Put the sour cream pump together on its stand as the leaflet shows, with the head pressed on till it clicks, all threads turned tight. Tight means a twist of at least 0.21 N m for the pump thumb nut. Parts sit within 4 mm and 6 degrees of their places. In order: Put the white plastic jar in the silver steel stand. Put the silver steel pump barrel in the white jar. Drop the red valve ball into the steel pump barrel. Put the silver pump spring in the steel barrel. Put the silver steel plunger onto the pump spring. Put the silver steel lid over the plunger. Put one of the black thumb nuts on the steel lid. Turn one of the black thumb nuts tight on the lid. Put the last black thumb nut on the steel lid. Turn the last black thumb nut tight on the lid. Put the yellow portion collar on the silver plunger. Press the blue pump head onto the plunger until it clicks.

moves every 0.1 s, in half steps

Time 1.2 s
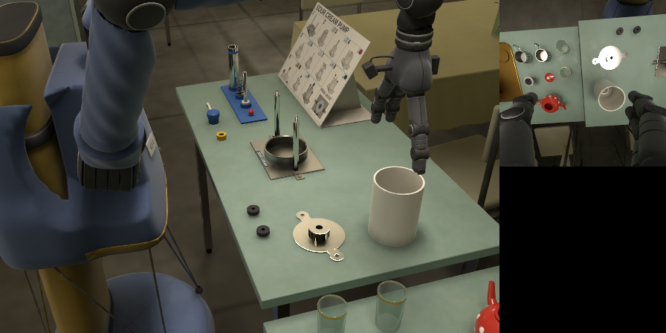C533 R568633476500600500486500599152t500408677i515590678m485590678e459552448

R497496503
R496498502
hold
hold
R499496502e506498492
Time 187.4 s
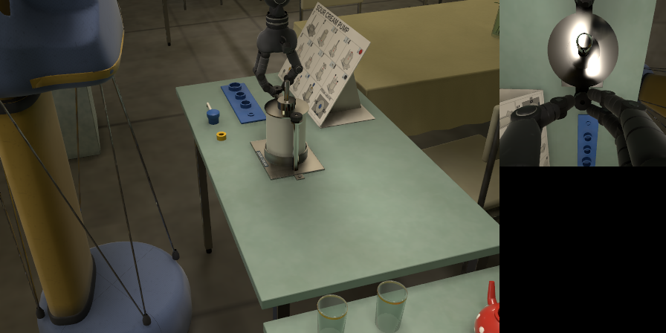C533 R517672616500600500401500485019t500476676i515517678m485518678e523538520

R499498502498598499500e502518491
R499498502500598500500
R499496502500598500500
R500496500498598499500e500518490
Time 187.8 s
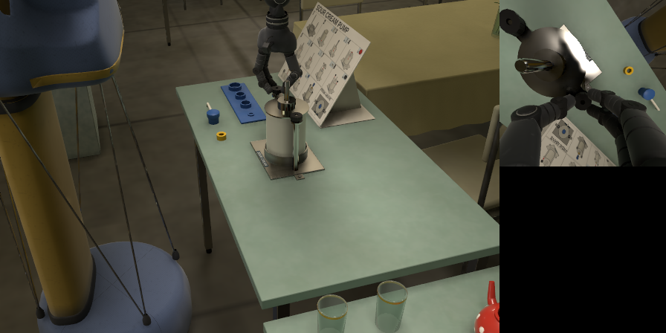C533 R517672616500600500417500555019t500476676i515517678m485518678e523542519

R499498502498598499500
R499496502500598500500e499516489
R500496500500598500500
R499498502498598499500e501516493
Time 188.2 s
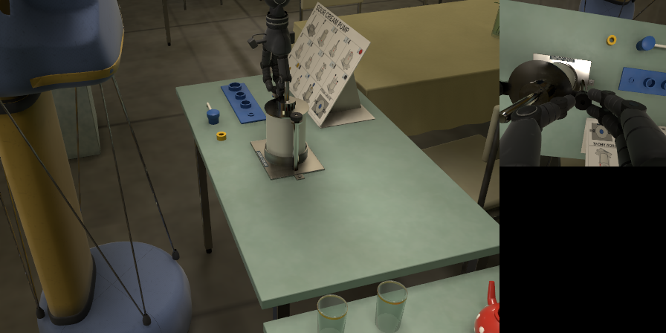C533 R517672616500600500466500594019t500476676i515517678m485518678e524545517

R499498502498598499500
R499496502500598500500e498514493
R500496500500598500500
R500498500499598502500
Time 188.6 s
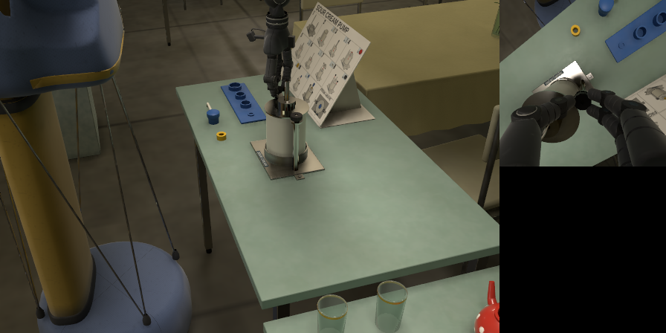C533 R517672616500600500546500589019t500476676i515517678m485517678e524548516

R499498502497598500500e502518491
R499498502498598499500
R499496502498586499500e499512494
R497496500500550500500
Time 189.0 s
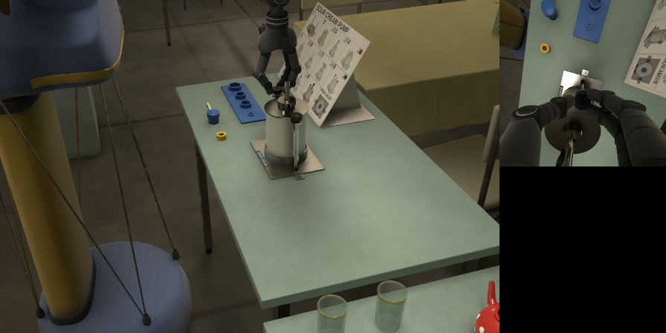C533 R517672617500600500591500542019t500475676i515517678m485517678e524552516

R497498500500516500500
hold
hold
Rt500511497i500491497m500491497e499490502
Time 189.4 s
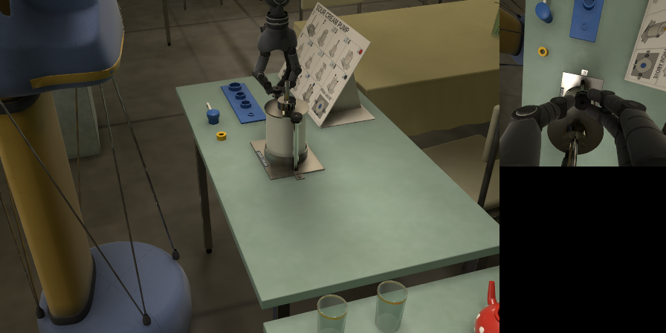C533 R517672616500600500592500540019t500475676i515517678m485517678e524552515

Rt500503499i500498499m500498499e499478504
R497496500500496500500t500499500i500501500m500501500e498476506
R497496500500492500500t500498500i500502500m500502500e497478503
R497494500500482500500t500497500i500503500m500503500e497484500
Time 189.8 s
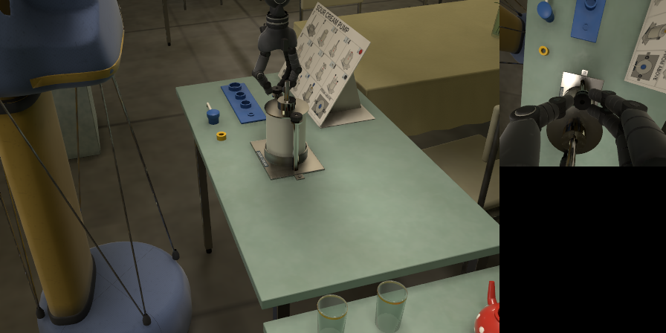C533 R517672616500600500590500543024t500473677i515519678m485519678e524547517

R497492500500466500500t500497500i500504500m500504500
R496494502500438500500
R496494502500414500500t500500499e497482503
R496496502500404500500t500503500i500502500m500502500
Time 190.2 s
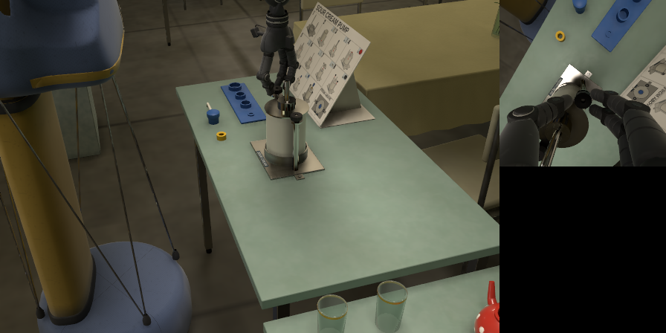C533 R517671616500600500558500582029t500471676i515522678m485523678e523544518

R497496503500402500500t500502500i500504500m500504500
R499498502500402500500e499486502
R499498502500402500500
R496496502500402500500e498484506
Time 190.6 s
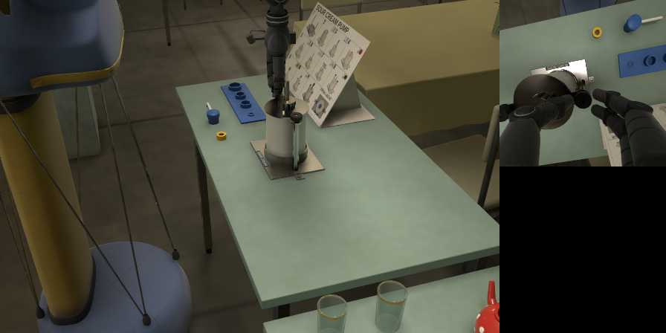C533 R517671616500600500488500599031t500473676i515526678m485526678e523540519

R496496502500406500500
R499496502500408500500
R499498502500408500500e501506493
R499498502500404500500
